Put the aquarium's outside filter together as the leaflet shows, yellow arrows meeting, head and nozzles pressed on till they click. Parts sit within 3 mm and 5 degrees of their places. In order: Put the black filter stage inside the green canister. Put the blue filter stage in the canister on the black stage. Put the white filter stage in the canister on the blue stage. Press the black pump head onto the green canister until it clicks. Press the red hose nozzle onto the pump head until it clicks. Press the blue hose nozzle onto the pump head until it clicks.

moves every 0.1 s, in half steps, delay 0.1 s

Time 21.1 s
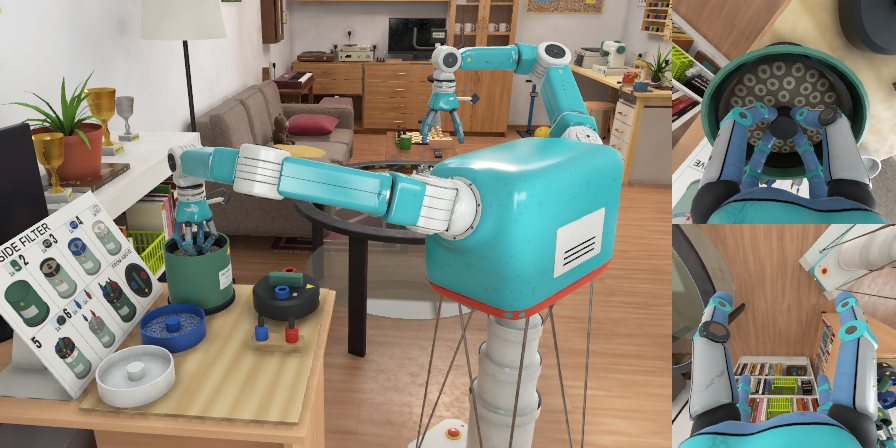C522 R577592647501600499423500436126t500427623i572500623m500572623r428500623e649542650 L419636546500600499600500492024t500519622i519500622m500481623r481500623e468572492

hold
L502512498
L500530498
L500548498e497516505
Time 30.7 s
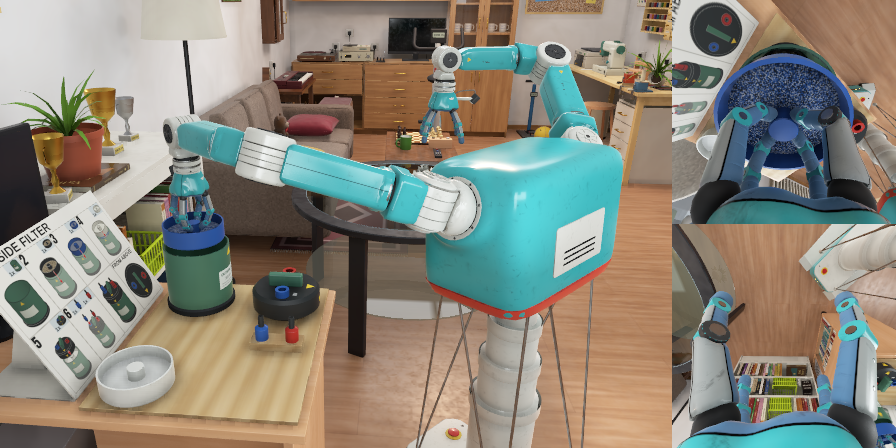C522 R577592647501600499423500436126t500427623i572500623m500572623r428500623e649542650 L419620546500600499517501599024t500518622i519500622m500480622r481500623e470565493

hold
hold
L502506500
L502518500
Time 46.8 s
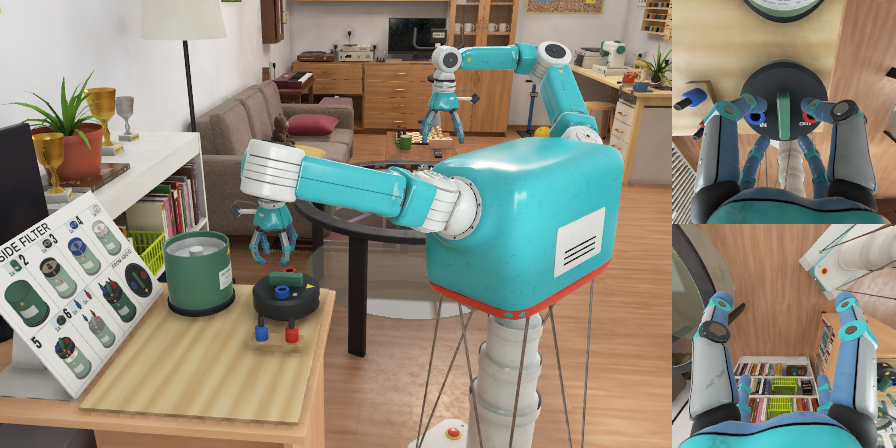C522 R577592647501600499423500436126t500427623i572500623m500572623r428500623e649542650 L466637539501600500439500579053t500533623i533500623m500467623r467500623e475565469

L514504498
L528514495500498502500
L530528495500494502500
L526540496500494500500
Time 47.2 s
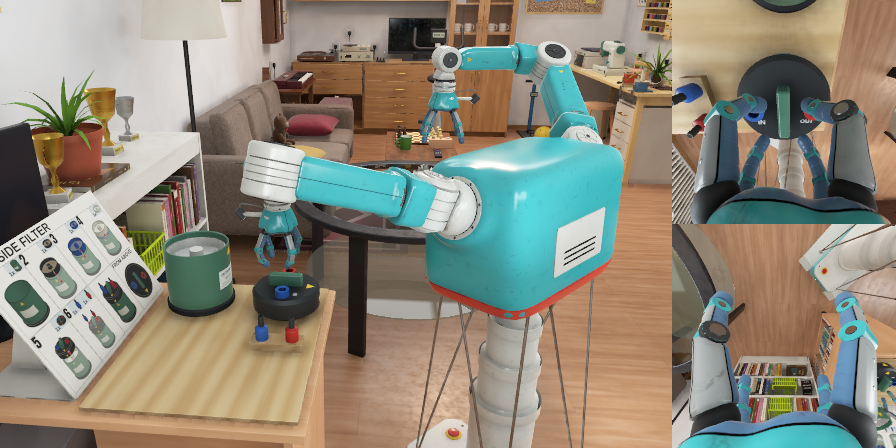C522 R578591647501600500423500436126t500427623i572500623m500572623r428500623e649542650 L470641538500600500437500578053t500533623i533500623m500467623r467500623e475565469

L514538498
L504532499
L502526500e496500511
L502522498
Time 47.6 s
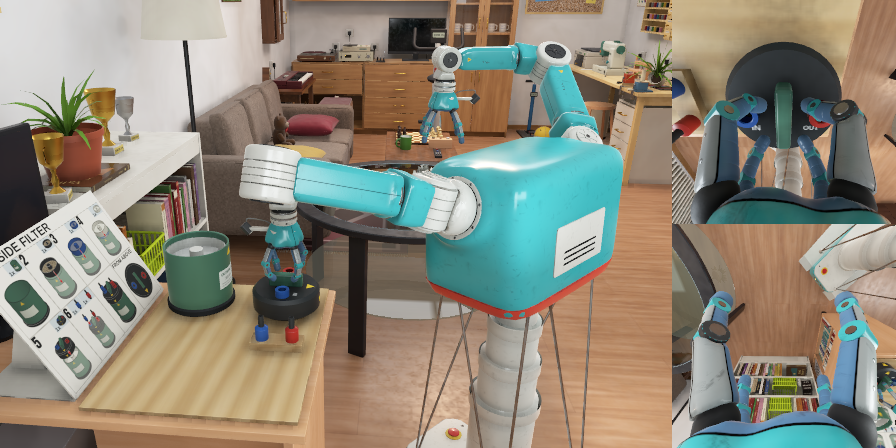C522 R577592647501600499423500436126t500427623i572500623m500572623r428500623e649542650 L472649538500600500437500577053t500533623i533500623m500467623r467500623e474567471

L500510500
hold
hold
L502498498
Lt500496500i497500500m500504500r504500500
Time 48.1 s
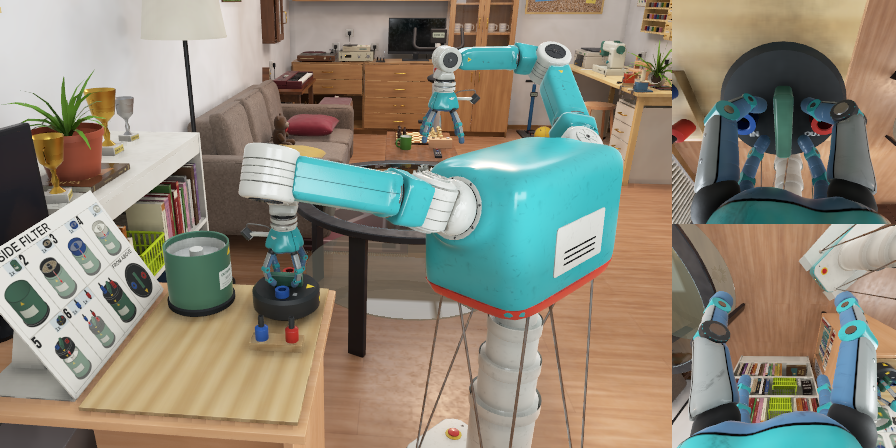C522 R578592647501600499423500436126t500427623i572500623m500572623r428500623e649542650 L472650538500600500437500577053t500533623i533500623m500467623r467500623e474567472

Li496500500m500505500r505500500
Lt500496500i496500500
Lt500496500i496500500m500505500r505500500
Lt500496500i496500500m500505500r505500500
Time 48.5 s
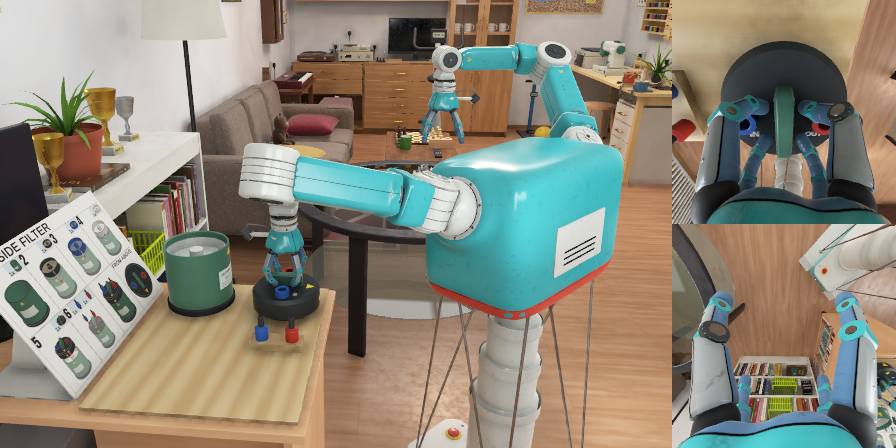C522 R578592647501600499423500436126t500427623i572500623m500572623r428500623e649542650 L472651538500600500437500577043t500528623i529500623m500472623r472500623e474567472

Lt500496500i496500500m500505500
Lt500496500i496500500m500505500r505500500
Lt500496500i496500500m500505500r505500500
Lt500496500i496500500m500505500r505500500
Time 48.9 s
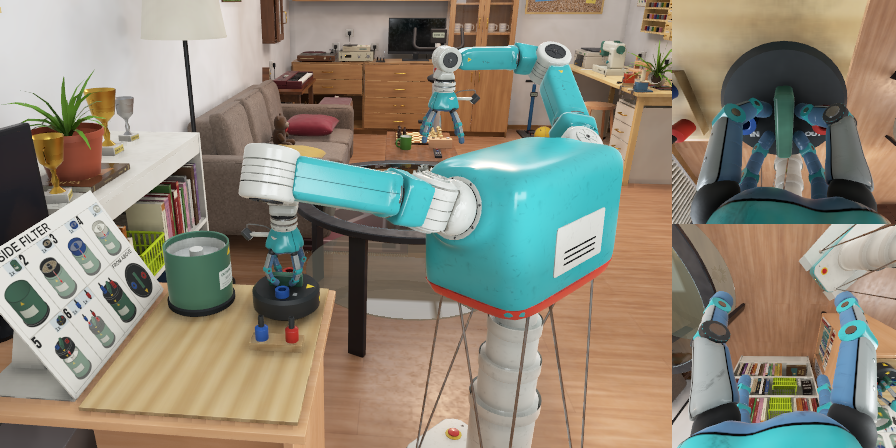C522 R577592647501600499423500436126t500427623i572500623m500572623r428500623e649542650 L472651538500600500437500577032t500523623i525500623m500477623r477500623e474567472

Lt500496500i496500500m500505500r505500500
Lt500496500i496500500m500505500r501500500
Lt500501500i496500500m500500499
Lt500501500i496500500m500500499
Lt500493497i492500497m500510496r510500496
Lt500479490i474500485m500529484r529500484
Lt500469479i461500468m500541467r541500467
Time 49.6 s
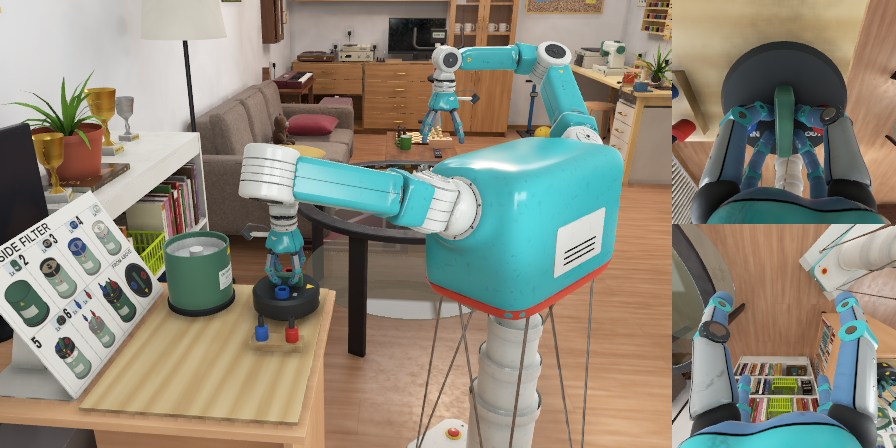C522 R577592647501600499423500436126t500427623i572500623m500572623r428500623e649542650 L472651538500600500437500577025t500520623i519500623m500481623r480500623e474567472

L500494500t500468476i459500463m500543461r542500461
L500478500
L500456500t500470477
L502428500m500542460r542500461
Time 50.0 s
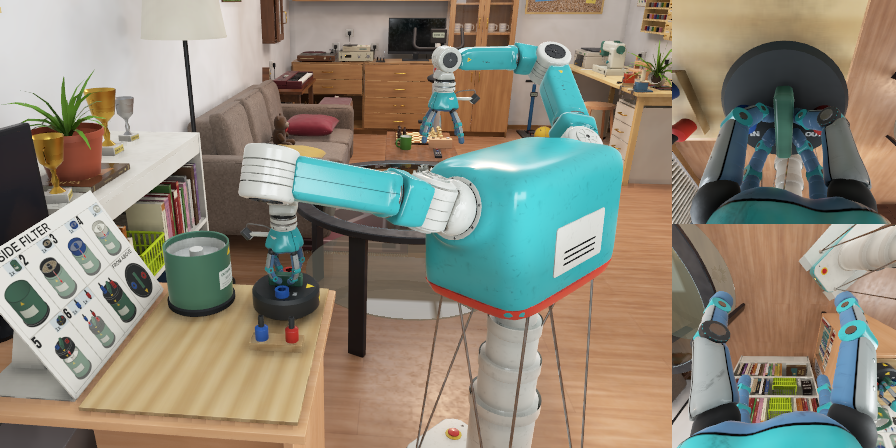C522 R577592647501600499423500436126t500427623i572500623m500572623r428500623e649542650 L472648538500600500436500577021t500517622i518500622m500482623r482500623e474566471

L502402500
L498390500
L492390499
L476394502
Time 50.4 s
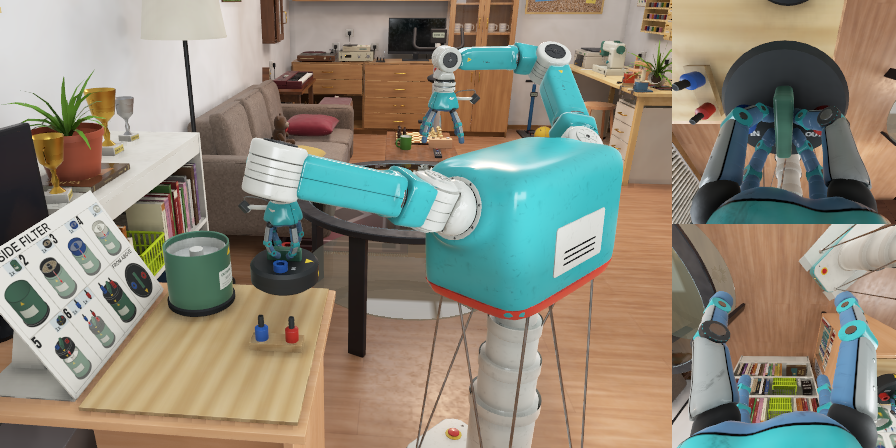C522 R577591647501600499423500436126t500427623i572500623m500572623r428500623e649542650 L471628538500600500437500577021t500517622i518500622m500482623r482500623e477562466

L460402505
L439416508
L423432511e495482529
L409452512e491484540
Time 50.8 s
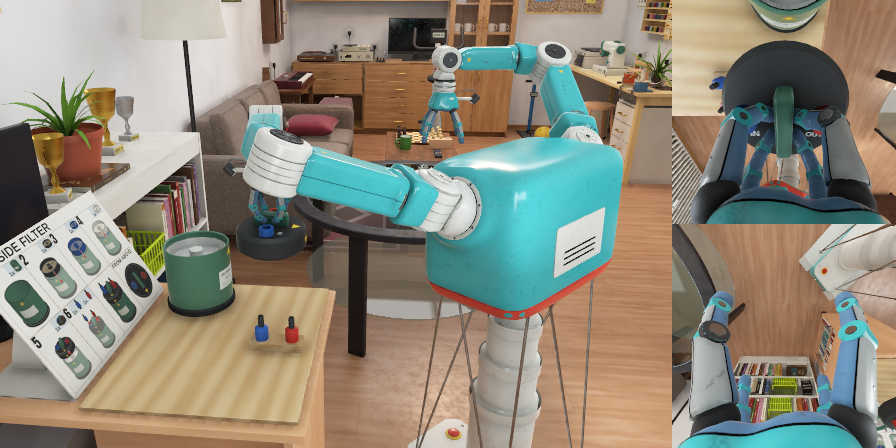C522 R577592647501600500423500436126t500427623i572500623m500572623r428500623e649542650 L460610540500600500437500577021t500517622i518500622m500482623r482500623e477559470

L401470513e488490547
L398490511500500500500
L399500513
L403508513
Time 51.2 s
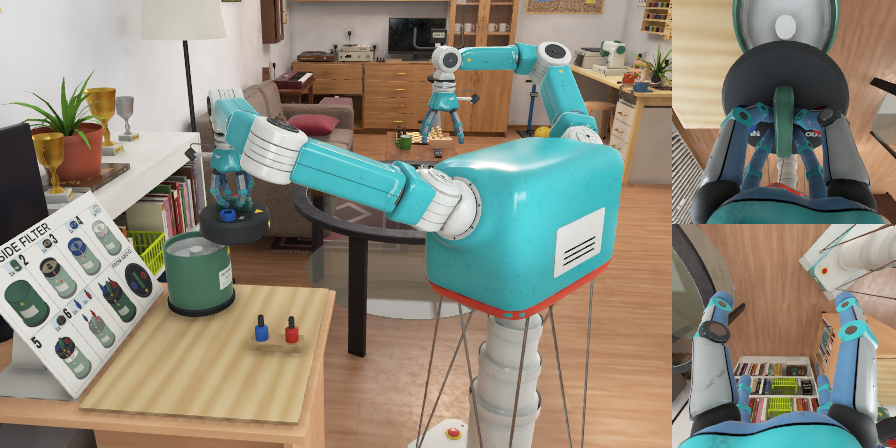C522 R577592647501600500423500436126t500427623i572500623m500572623r428500623e649542650 L438605543501600500437501577021t500517622i518500622m500482623r482500623e474558482

L413512511
L434512507t500471478i460499463m500542459r542499461
L458508505
L480502501
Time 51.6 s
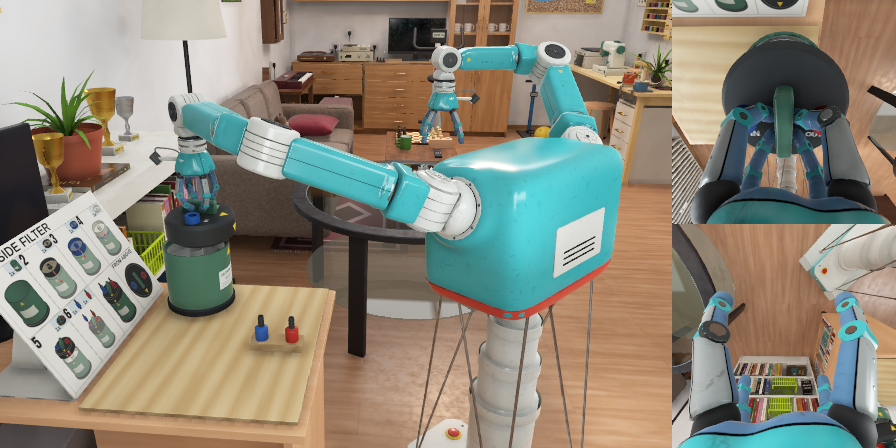C522 R577592647501600500423500436126t500427623i572500623m500572623r428500623e649542650 L421609545501600500437500577021t500517622i518500622m500482623r482500623e471561493

hold
hold
hold
hold
hold
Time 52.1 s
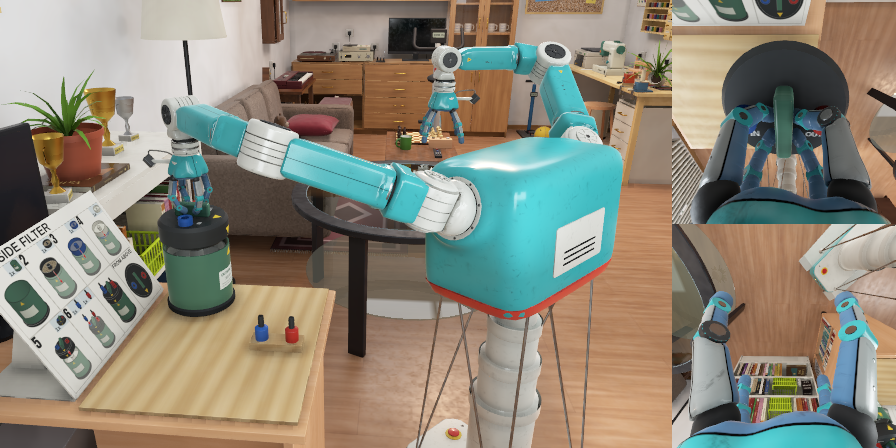C522 R577592647501600499423500436126t500427623i572500623m500572623r428500623e649542650 L419610545500600500437500577021t500517622i518500622m500482623r482500623e471562494

hold
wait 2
L504498499498502500500t500471479i460499463r542499461
L504506499496502501500i460499463r542499461
L504512499496500501500i460499463m501542458r542499461
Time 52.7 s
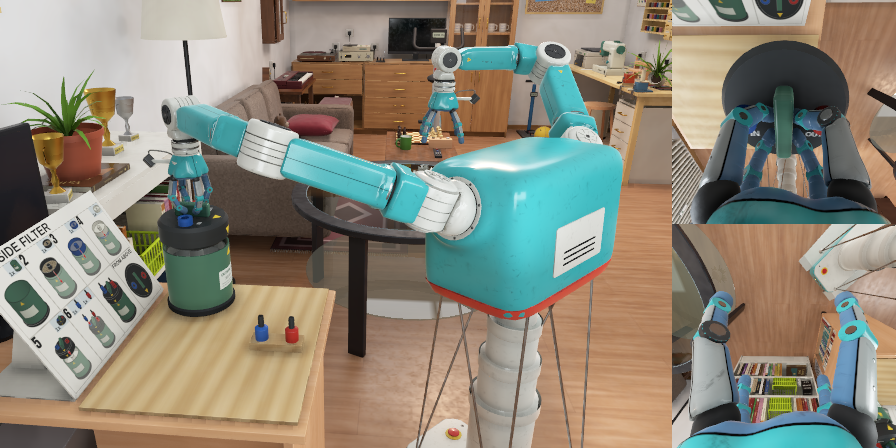C522 R577592647501600499423500436126t500427623i572500623m500572623r428500623e649542650 L420610545500600499437501578021t500517622i518500622m500482623r482500623e471562494

L502512498i460499463m501542458r542499461
L502510498498500500500i460499463m501542458r542499461
L502510498i460498463m501542458r542499461
L504512499i460498463m501542458r542498461
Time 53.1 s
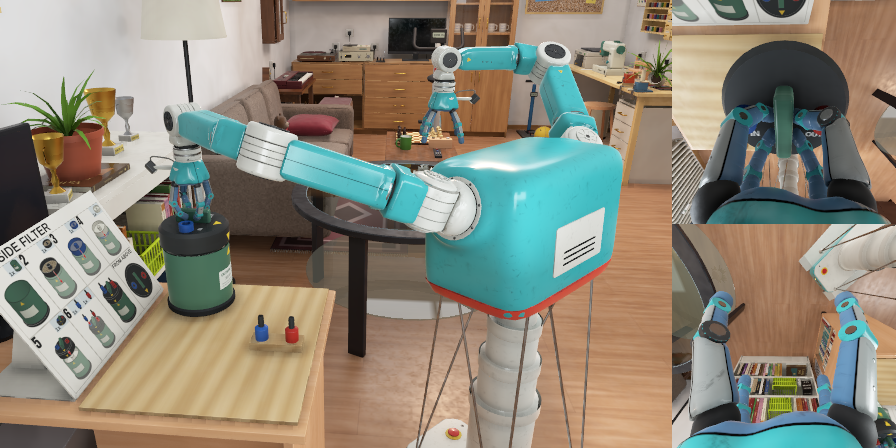C522 R577592647501600499423500436126t500427623i572500623m500572623r428500623e649542650 L420614545500600497437502578021t500517622i518500622m500482623r482500623e470563494

L502512498i460498463m501542458r542498461
L502516498i460498463m501543458r542498461
L502522498i460498463m501543458r542498461
L502524498i460498463m501543458r542498461
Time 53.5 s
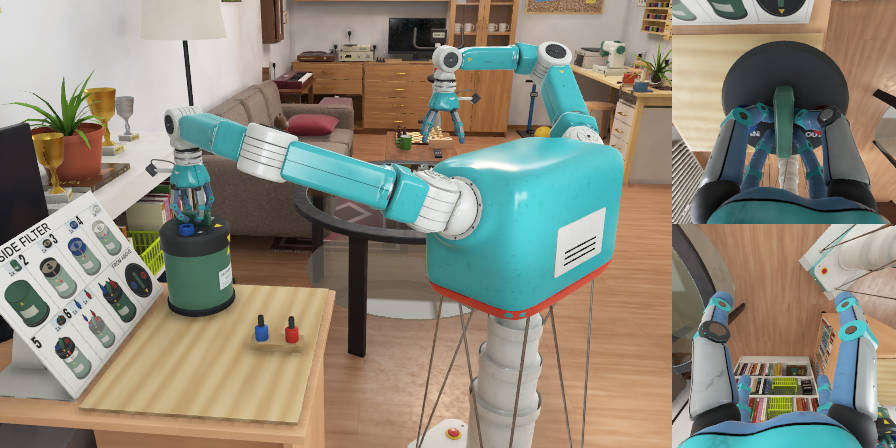C522 R578591647500600500423500436126t500427623i572500623m500572623r428500623e649542650 L420615545500600498437502578021t500517622i518500622m500482623r482500622e470564494

Lt500470477m500542461r542500462
hold
hold
L502504498
L502490498
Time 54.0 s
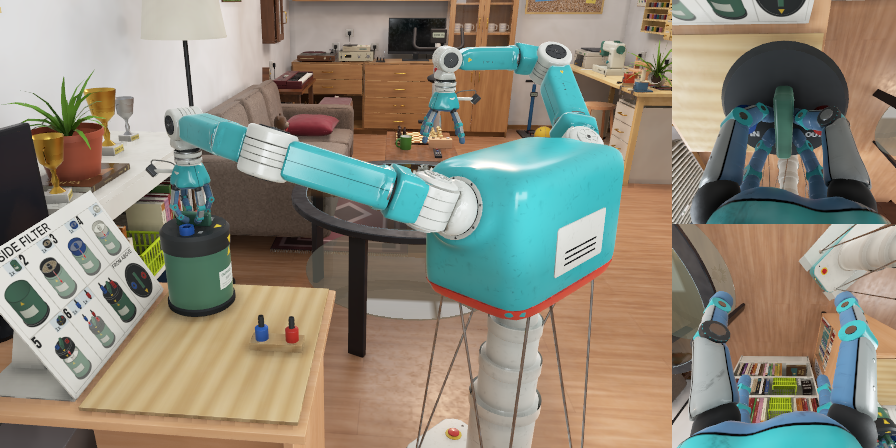C522 R578592647501600499423500436126t500427623i572500623m500572623r428500623e649542650 L420615545500600497437502578021t500517622i518500622m500482623r482500622e470564495

L502486498500500500500
hold
hold
hold
L504492497
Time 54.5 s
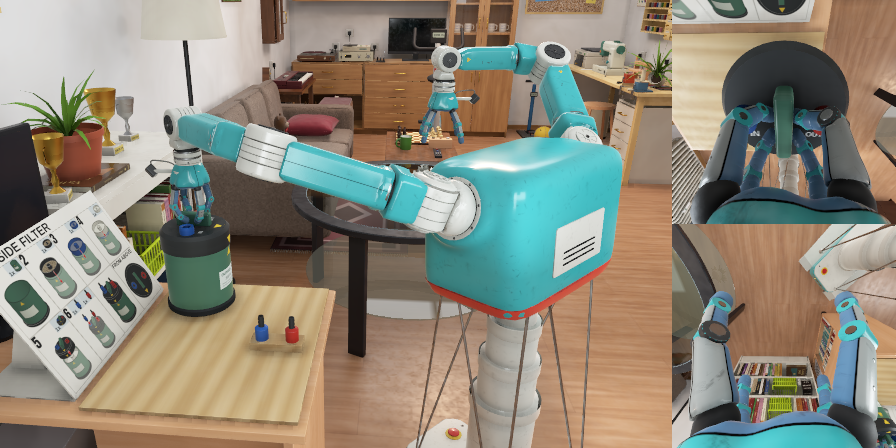C522 R577592647501600499423500436126t500427623i572500623m500572623r428500623e649542650 L420615545501600497437503578021t500517622i518500622m500482623r482500623e470564494

L504492497500500500500
hold
hold
hold
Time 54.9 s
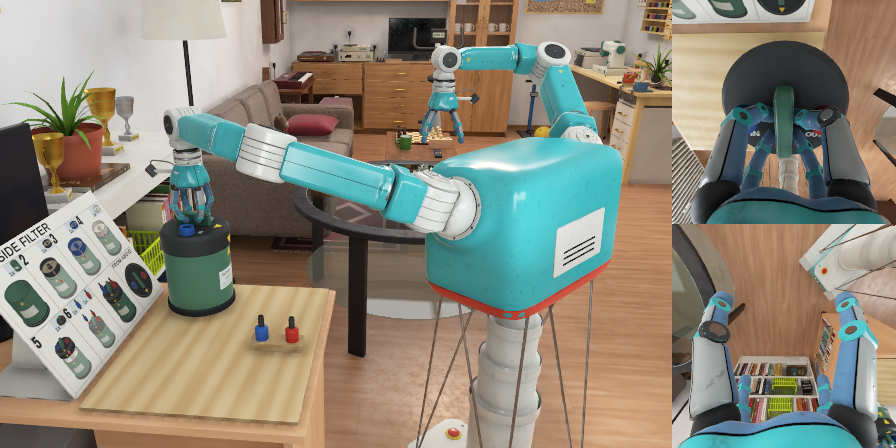C522 R577592647501600499423500436126t500427623i572500623m500572623r428500623e649542650 L420615545501600497437503578021t500517622i518500622m500482623r482500622e470564494

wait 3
Lt500471479i461500466m500541463r541500464
L504496497t500485492i478500487m500524486r524500487
Lt500501500i500500501m500500501r500500501
Lt500502500i502500500m500498500r498500500
Lt500502500i503500500m500497500r497500500
Lt500502499i503500499m500497499r497500499
Lt500507500i507500500m500491500r492500500
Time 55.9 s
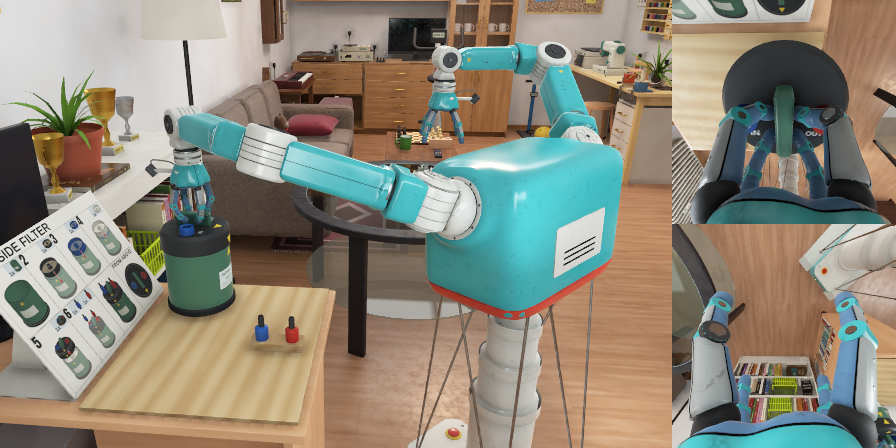C522 R577592647501600499423500436126t500427623i572500623m500572623r428500623e649542650 L420615545501600497437503578027t500521622i521500623m500480623r479500623e470564494

Lt500509501i509500500m500490500r491500500
Li506500500m500493500r493500500
Lt500503501m500497500r497500500
Li501500500
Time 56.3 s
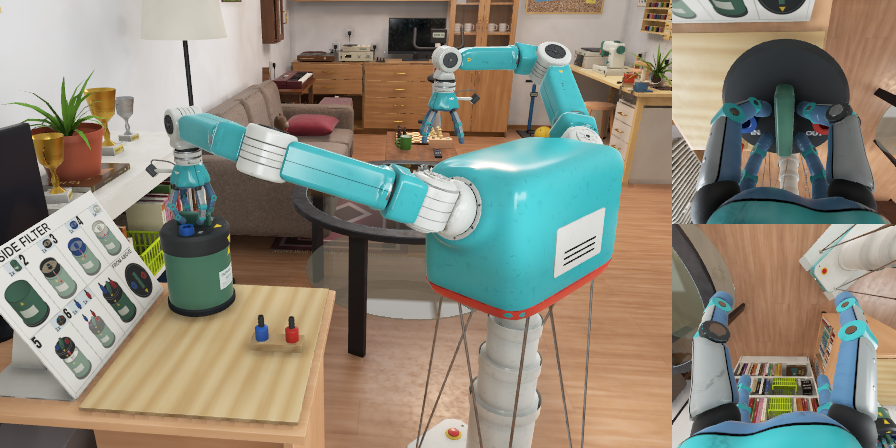C522 R577592647501600499423500436126t500427623i572500623m500572623r428500623e649542650 L420615545501600497437503578044t500529623i528500623m500471623r471500623e470564494

L500484500i500500501
L500464500
L507452495500500502500
L518450485
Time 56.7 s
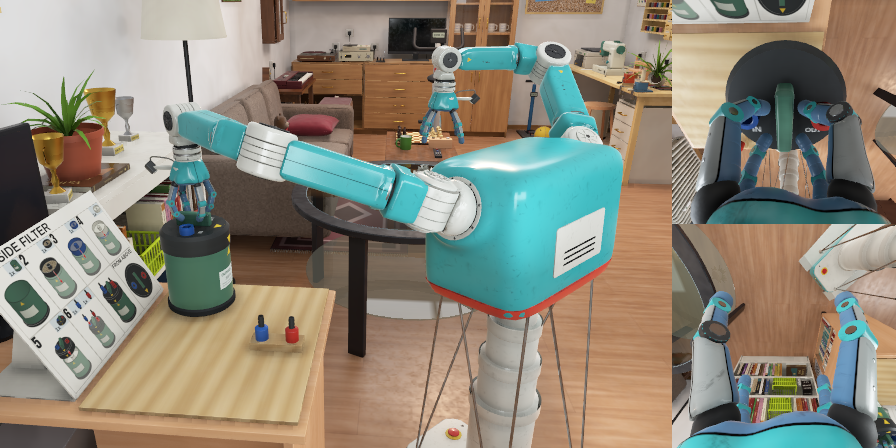C522 R577592647501600499423500436126t500427623i572500623m500572623r428500623e649542650 L420611545501600497437503578044t500529623i529500623m500471623r471500623e471562495

L535460466
L554476446502500500500
L568496436
L574514433
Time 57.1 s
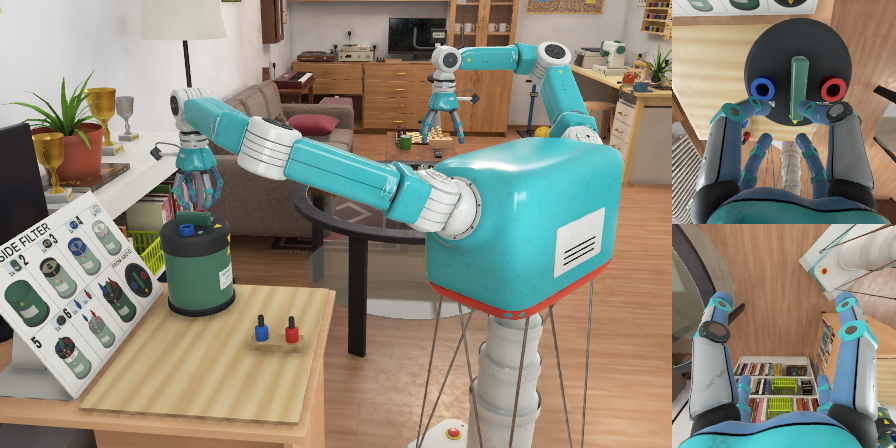C522 R577592647501600499423500436126t500427623i572500623m500572623r428500623e649542650 L429604537500600498437502578044t500529623i528500623m500471623r471500623e474560478

L574530433
L572540433
L568548436
L565554440502500500500
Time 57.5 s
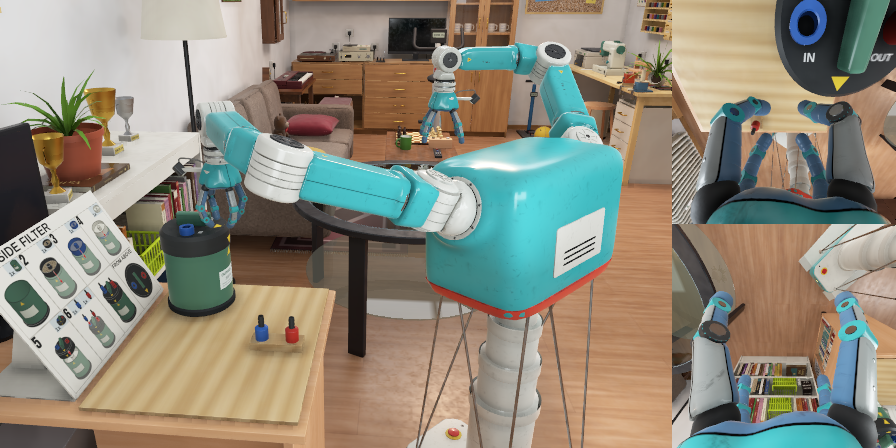C522 R577592647501600499423500436126t500427623i572500623m500572623r428500623e649542650 L445612523500600498437501578044t500529623i528500623m500471623r471500623e481564458

L563560443
L561562443
L560566445502500498500e545526442
L556568448
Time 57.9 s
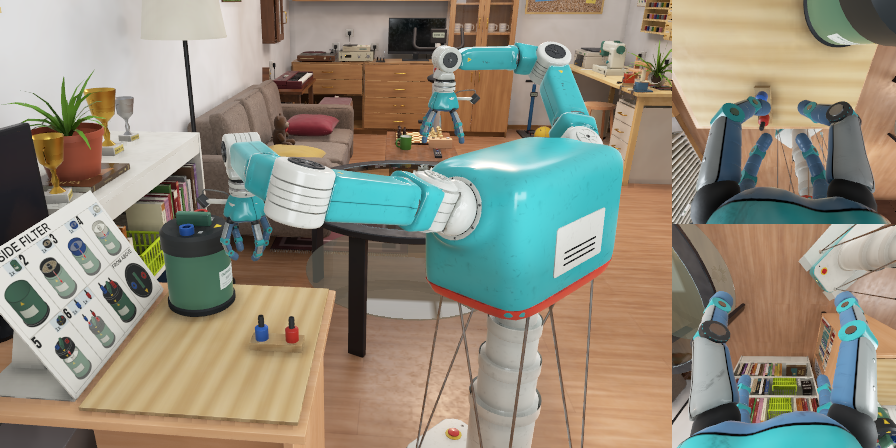C522 R578592647501600499423500436126t500427623i572500623m500572623r428500623e649542650 L458625510500600499437501578044t500529623i528500623m500471623r471500623e491569444

L552568450
L549568453
L540556463
L528538475
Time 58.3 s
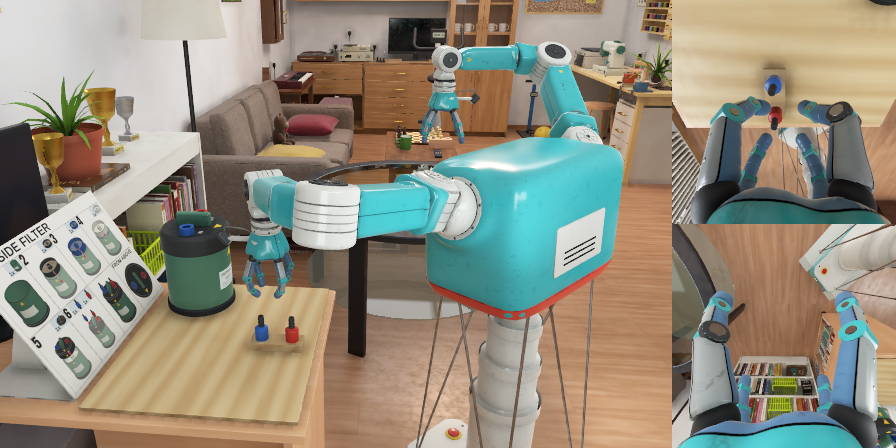C522 R578591647501600499423500436126t500427623i572500623m500572623r428500623e649542650 L470641500500600500437501578044t500529623i528500623m500471623r471500623e500572435

L516520485
hold
hold
hold
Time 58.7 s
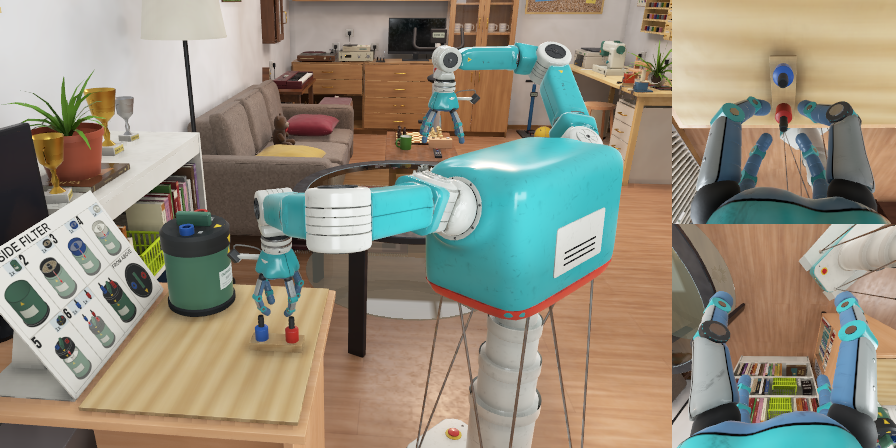C522 R578592647501600500423500436126t500427623i572500623m500572623r428500623e649542650 L472645497500600500437501578044t500529623i528500623m500471623r471500623e502572434

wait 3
L500500500
L498500500
hold
hold
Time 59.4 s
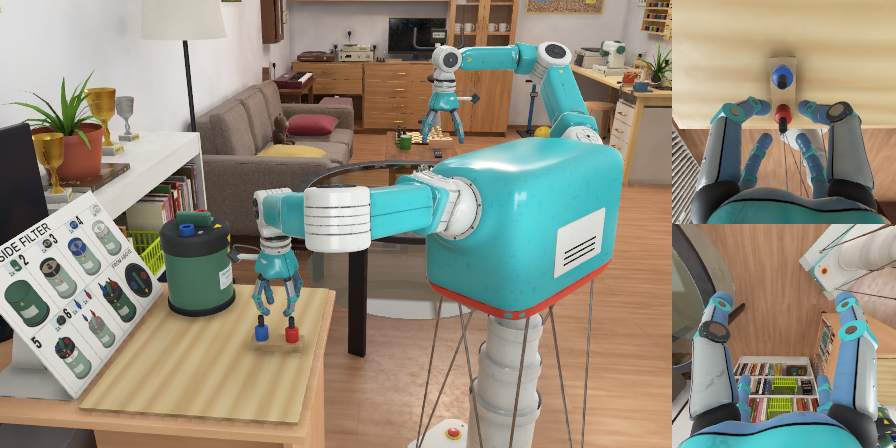C522 R578592647501600500423500436126t500427623i572500623m500572623r428500623e649542650 L472645497500600500437501578044t500529623i528500623m500471623r471500623e502572434

L504498499
L516504497
L526512496
L529524493
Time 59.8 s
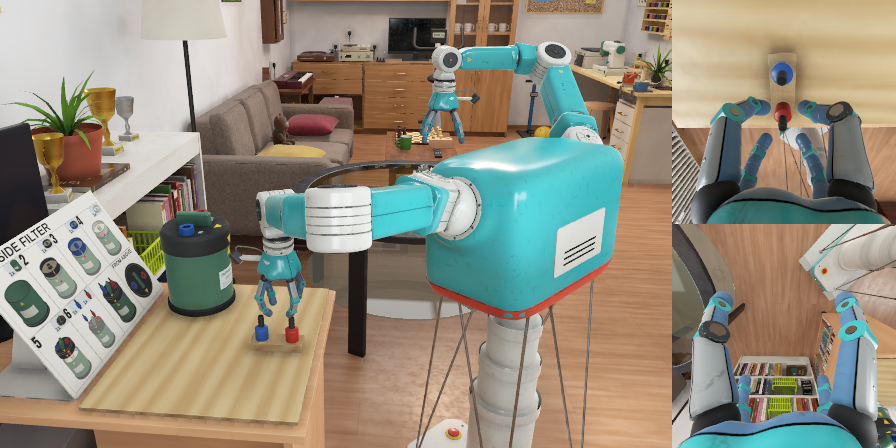C522 R578592647501600499423500436126t500427623i572500623m500572623r428500623e649542650 L475646497500600500437501578044t500529623i528500623m500471623r471500623e503572434

L525536494
L514536498e494504501
L506532499
L500528500
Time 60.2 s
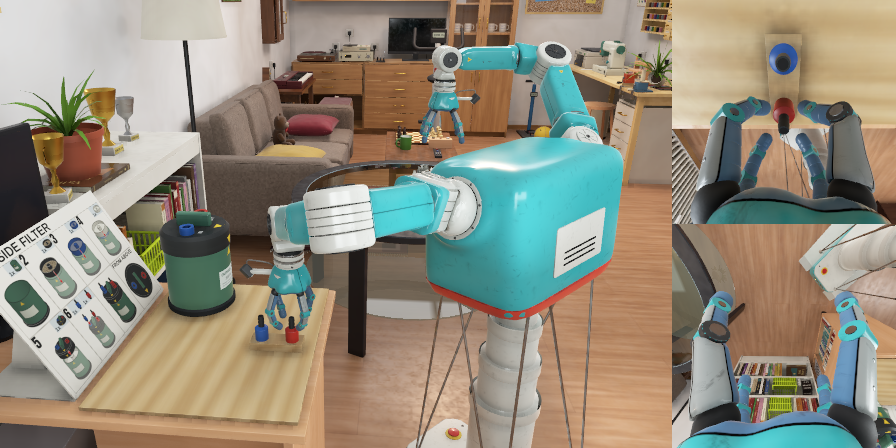C522 R578591647501600500423500436126t500427623i572500623m500572623r428500623e649542650 L478654496501600500437501578044t500529623i528500623m500471623r471500623e502572434

L500526498
L500524500
L502522500
hold
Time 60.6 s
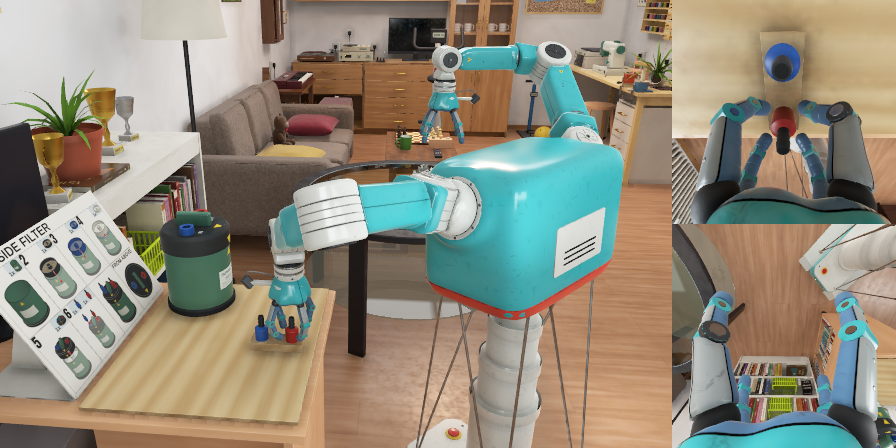C522 R578592647501600500423500436126t500427623i572500623m500572623r428500623e649542650 L478660496501600500437501578044t500529623i528500623m500471623r471500623e499571437

L502502498
L500498498
hold
hold
hold
